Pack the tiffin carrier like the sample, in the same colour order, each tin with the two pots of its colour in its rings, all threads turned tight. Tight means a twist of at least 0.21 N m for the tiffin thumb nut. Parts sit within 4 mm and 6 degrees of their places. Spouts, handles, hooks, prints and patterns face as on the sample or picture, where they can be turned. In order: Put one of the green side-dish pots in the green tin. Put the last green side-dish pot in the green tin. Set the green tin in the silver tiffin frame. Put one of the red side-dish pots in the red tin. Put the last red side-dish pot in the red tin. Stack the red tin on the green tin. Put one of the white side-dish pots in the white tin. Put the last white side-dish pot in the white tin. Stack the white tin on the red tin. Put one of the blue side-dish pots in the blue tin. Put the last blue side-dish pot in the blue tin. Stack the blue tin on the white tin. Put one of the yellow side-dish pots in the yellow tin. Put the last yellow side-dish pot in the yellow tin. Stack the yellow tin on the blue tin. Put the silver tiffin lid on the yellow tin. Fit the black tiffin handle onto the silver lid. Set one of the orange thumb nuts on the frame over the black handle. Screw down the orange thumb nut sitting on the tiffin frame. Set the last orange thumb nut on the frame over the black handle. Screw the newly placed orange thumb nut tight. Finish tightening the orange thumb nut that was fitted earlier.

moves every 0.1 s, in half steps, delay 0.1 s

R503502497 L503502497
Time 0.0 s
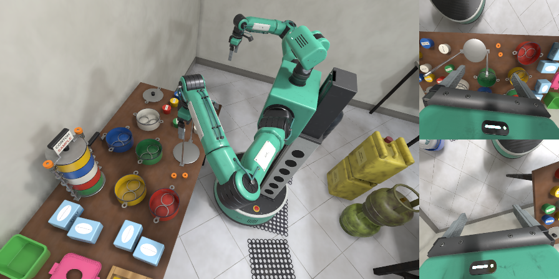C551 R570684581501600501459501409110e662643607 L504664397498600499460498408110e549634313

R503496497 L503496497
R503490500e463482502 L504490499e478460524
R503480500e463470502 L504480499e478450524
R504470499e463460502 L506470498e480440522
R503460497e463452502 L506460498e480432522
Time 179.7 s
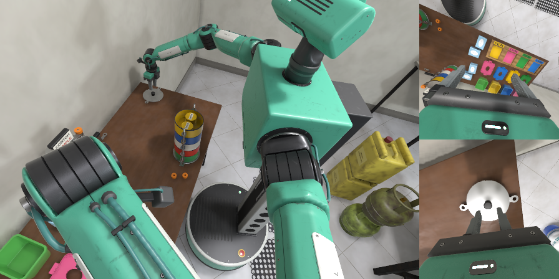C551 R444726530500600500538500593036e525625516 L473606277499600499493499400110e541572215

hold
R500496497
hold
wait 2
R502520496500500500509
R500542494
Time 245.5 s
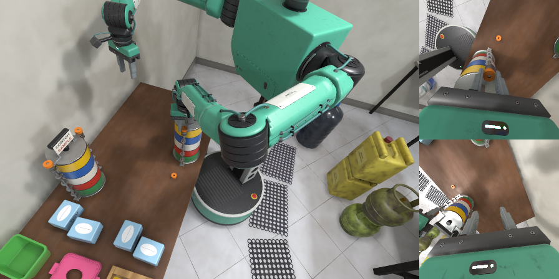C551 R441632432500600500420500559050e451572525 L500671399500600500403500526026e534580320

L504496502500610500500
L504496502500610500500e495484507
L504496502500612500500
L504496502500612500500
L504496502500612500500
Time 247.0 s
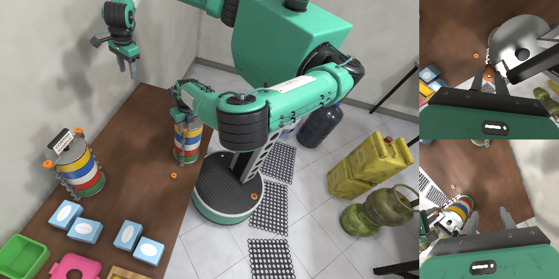C551 R441632432500600500420500559050e451572525 L500671399500600500585500553026e532572323

L504496502500498500507
L503492500
L502474499
L500452497
L500424497
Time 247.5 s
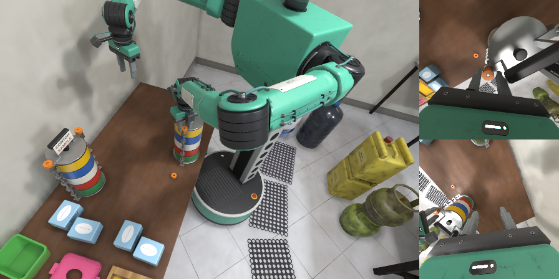C551 R441632432500600500420500559050e451572524 L500667400500600500585500553033e533570323

L502402496500498500500e518440490
L498392488500484500500e524434488
L491402474500464500500e532442479
L477454451500436500500e531474472
L468512433500412500500e522506474
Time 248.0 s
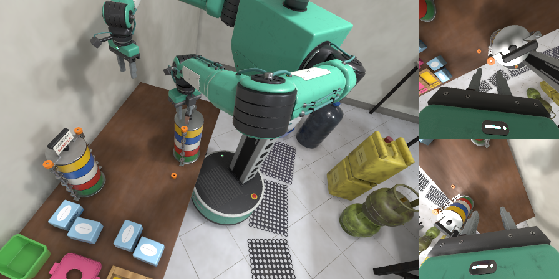C551 R442632432500600500420500559050e451572524 L497644394500600500568501573033e540555318

L469556435502400499500e510528481
L478572448500398500500
L486586468498400501500
L492594478498406501500e486558502
L498598486500428500500e484560506
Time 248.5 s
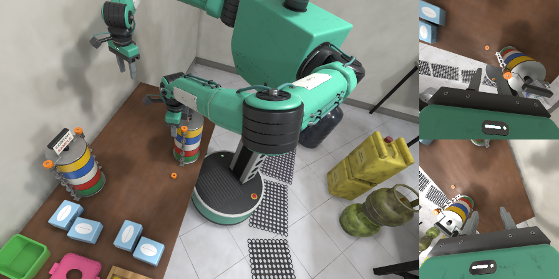C551 R441632432500600500420500559050e451572525 L491661383500600500493500600033e540566315

L499600490500452500500e484562508
Re498506494 L502600496500476500500e480566517
Re498506494 L503598497e483566517
L504596499e487566516
L504594499
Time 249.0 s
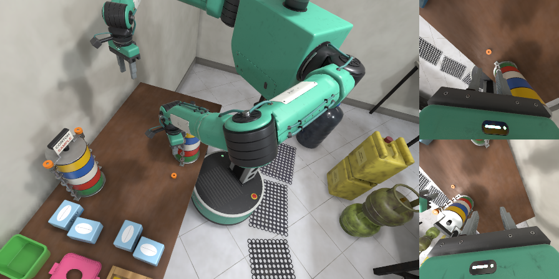C551 R441632432500600500420500559050e451572524 L490690381501600500464500593033e536582318

L506596500
L504596499e502584514
L504596499e510594512
L504594499498500501500
L504586499
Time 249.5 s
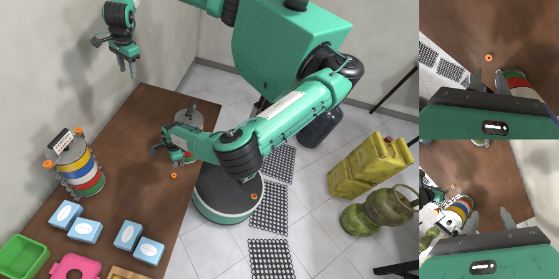C551 R441632432500600500420500559050e451572525 L490713381501600500464500593033e536604323

L503576500e512572521
L503560500e520566512
L503540497e515548508
L503518497
hold
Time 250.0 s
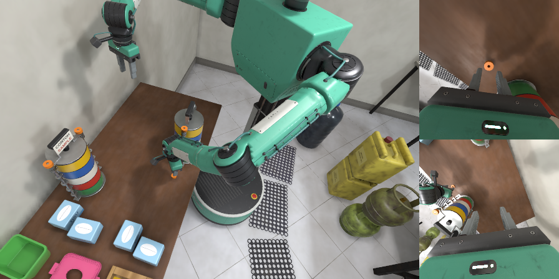C551 R441632432500600500420500559050e451573525 L490729381500600500464500593033e539617326

hold
hold
hold
L502516499498500501509
L502534499500500503500
L504544502
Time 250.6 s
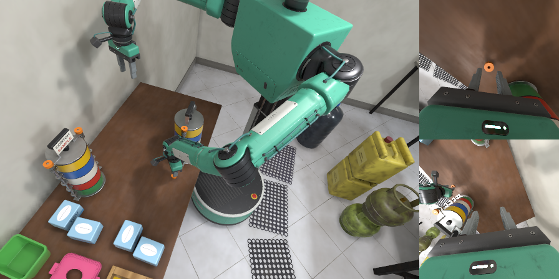C551 R441632432500600500420500559050e451572525 L490732381500600499464501593042e539619327

L503542500
L503534500
L503522500
L503510500
hold
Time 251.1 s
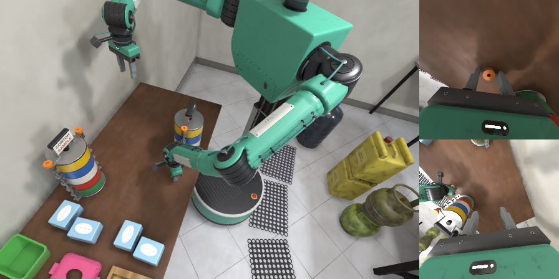C551 R441632432500600500420500559050e451572524 L490741381499600500464500593042e540625330

hold
hold
L503498500500500500492
hold
hold
L502498499498500501492
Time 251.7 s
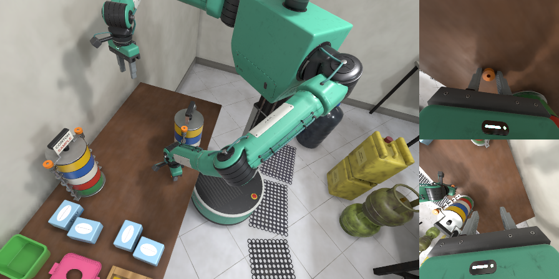C551 R441632432500600500420500559050e451572524 L490741381499600500464500593034e540625330

hold
L503498500500500500492
hold
hold
L502484499
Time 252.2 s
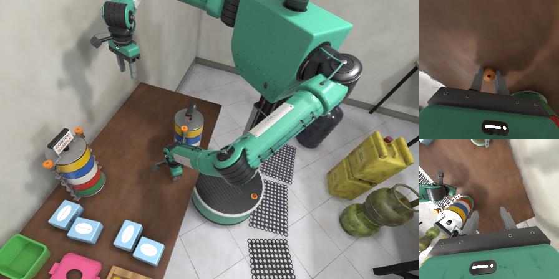C551 R441632432500600500420500559050e451572524 L490741381499600499464500593027e540625331

L502462499
L492436499500490500500e490458482
L478412502500472500500e486448480
L463394505500448500500e486446483
L454390510500426500500e485452489
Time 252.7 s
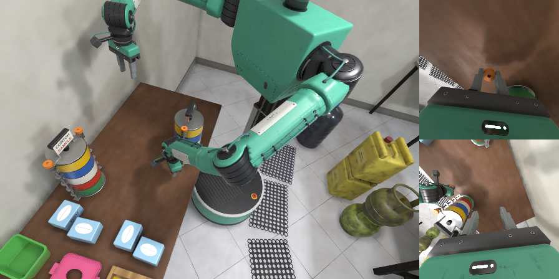C551 R441632432500600500420500559050e451572524 L485723381499600499446500584027e538614326

L452390514500410500500e485458497
L461392519500402500500e484462500
L471394522500398500500e487460497
L480400522500398500500e489464499
L485402523500398500500e488468502
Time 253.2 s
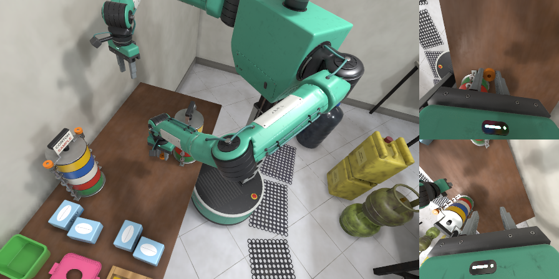C551 R441633432500600500420500559050e451572525 L476698386500600499402500522027e535603324

L491406523500398500500e490466501
L495410525500398500500e490470503
L496412527500398500500e491468502
L503414531500398500500e490472506
L507416533498398501500e491470505
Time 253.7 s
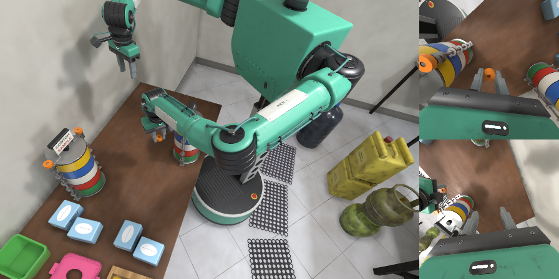C551 R441632432500600500420500559050e451572524 L474674393501600499424500435027e532594324

L515418540501398502500e488472510
L520422546501398502500e489472509
L531426552500398500500e484476518
L539432559500398500500e482476523
L548440564500396500500
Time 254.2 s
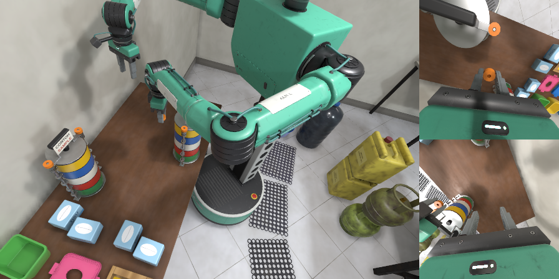C551 R441632432500600500420500559050e451572524 L479654404500600500505500400027e529586327

L559450571500396500500
L568460578500400500500
L579472585500402500500e475498545
L583486587500410500500e473500552
L583504584500424500500
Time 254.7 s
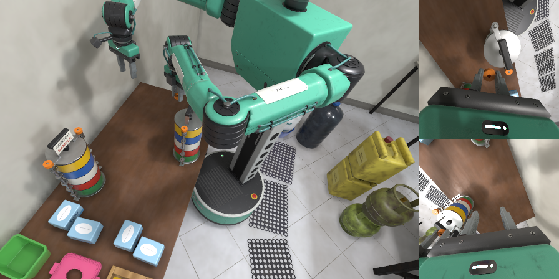C551 R441632432500600500420500559050e451572524 L497644427500600500586500449027e523584337

L572524570500448500500
L554544552501476502500
L534552529
L519546513
L508528504
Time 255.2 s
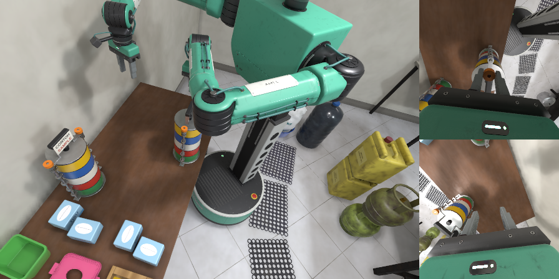C551 R441632432500600500420500559050e451572524 L509654439500600500595500470027e520592347

L503512500
L502502499500498500500
hold
L504498499500500500500
hold
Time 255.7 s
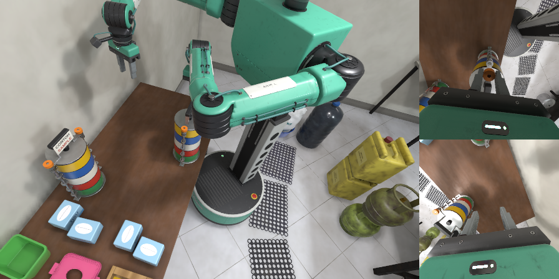C551 R441632432500600500420500559050e451572524 L509656439500600500595500470027e520593347

hold
hold
L504514499
L505532496
L505542496
L506540498e503516500
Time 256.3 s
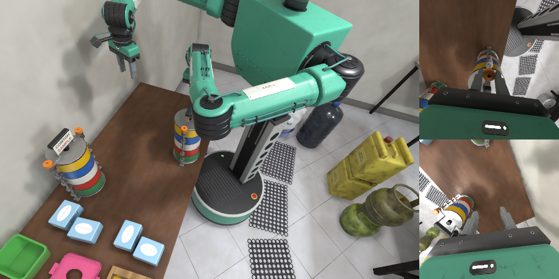C551 R441632432500600500420500559050e451572524 L509661439500600500595500470027e520596347

L506532498
L504520499
L503514500
L503510500
L503506500
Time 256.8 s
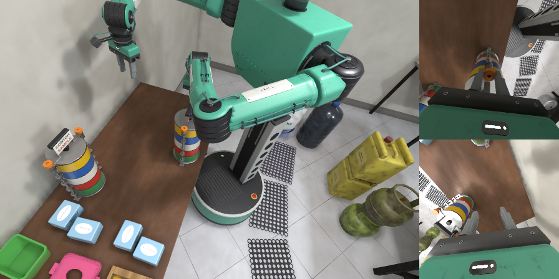C551 R441632432500600500420500559050e451572524 L510667439500600500595500470027e520598347

hold
hold
hold
L504504499
L504510499
L503512500
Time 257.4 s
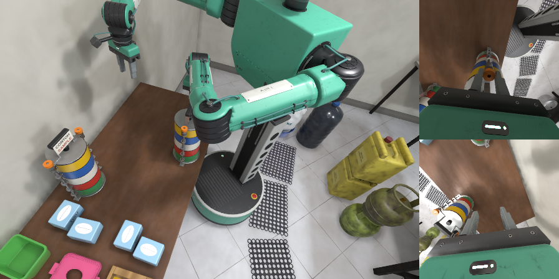C551 R441632432500600500420500559050e451572524 L510669439500600500595500470027e521599347

L503510500500508500500
L503504500500546500500
L503502500500588500500
L503502500500608500500e493470504
L503502500500614500500
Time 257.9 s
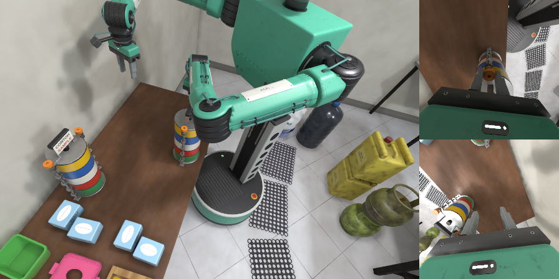C551 R441632432500600500420500559050e451572524 L510670439500600500576500435027e520596348

L503502500500614500500
L504502499500614500500e494472505
L504502499500616500500
L504502499500616500500
L504502499500614500500
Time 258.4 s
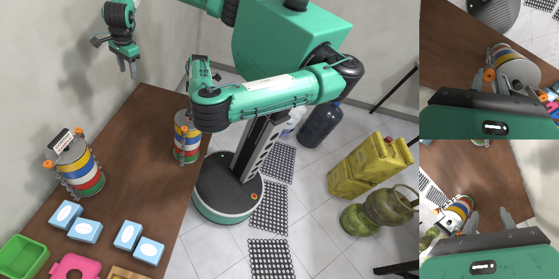C551 R441632432500600500420500559050e451573524 L510670439500600500473500404027e518589349

L504502499500614500500e495476509
L504500499500614500500
L504500499500616500500
L504500499500616500500
L503500500500614500500
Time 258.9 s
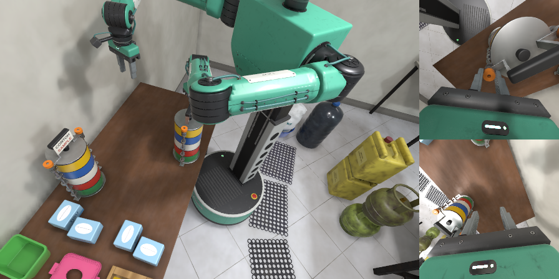C551 R441632432500600500420500559050e451573524 L510670439500600500407500463027e517583351

L503500500500612500500e496478508
L503500500500614500500
L503500500500614500500
L502500499500614500500
L502500499500612500500
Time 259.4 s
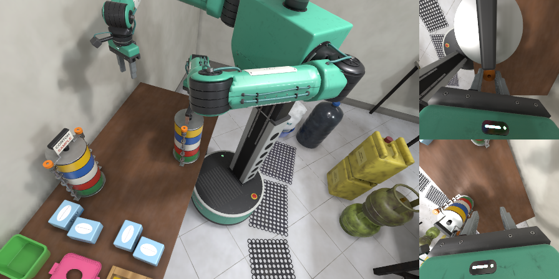C551 R441632432500600500420500559050e451572524 L510670439500600500420500560027e516579353

L502500499500612500500e498484510
L502500499500614500500
L503500500500614500500
L503500500500612500500
L503500500500612500500e498486507
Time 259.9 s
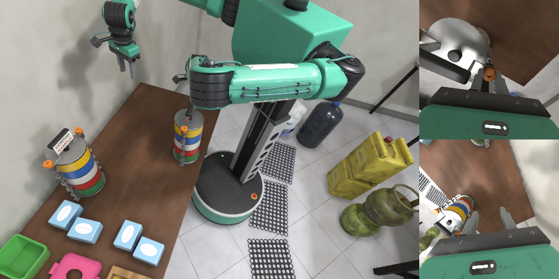C551 R441632432500600500420500559050e451572524 L510670438500600500520500598027e516576354

L501500502501614502500
L501498502501614502500
L501498502500614500500
L501498502500606500500
L501498502501568502500
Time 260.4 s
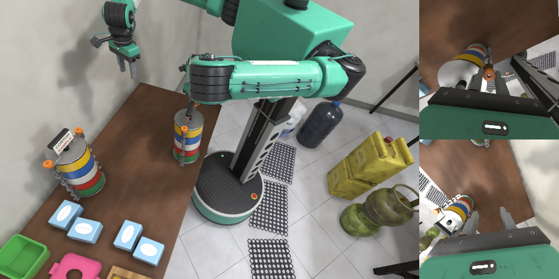C551 R441632432500600500420500559050e451572524 L510670438500600499594500535027e516573356

hold
hold
hold
L503496503501492502510
L504496502501478502506
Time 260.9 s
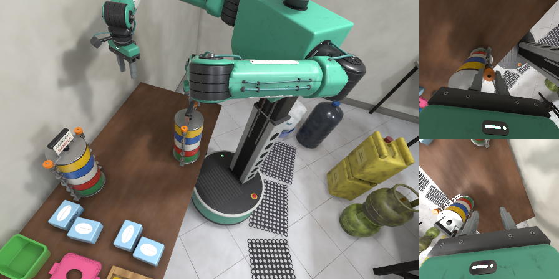C551 R441632432500600500420500559050e451572524 L510670438500600499597500524027e516573356

L503496503501442502500e502502496
L503496500500406500500
L504496499500388500500
L503496497500386500500e500508494
L504500499500386500500
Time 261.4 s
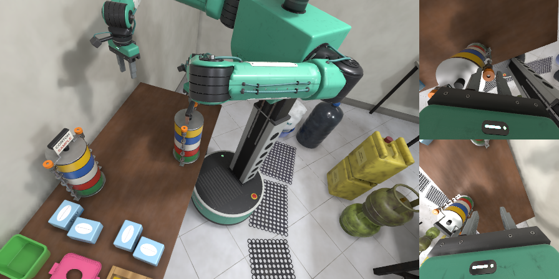C551 R441632432500600500420500559050e451573524 L510670439500600500559500581033e516574355

L503500500500386500500
L503502500500386500500e500512497
Re499506498 L502498499500386500500
L504498499500386500500
L504500499500384500500e502518493
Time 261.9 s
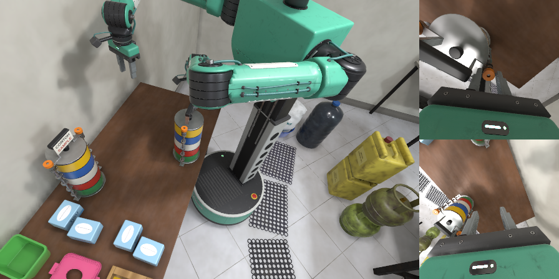C551 R441633432500600500420500559050e451573524 L510670439501600500451500587033e516578353

L502498499498384501500
L504498499498386501500
L504498499500386500500e502512493
L503498500500386500500
L503500500500386500500
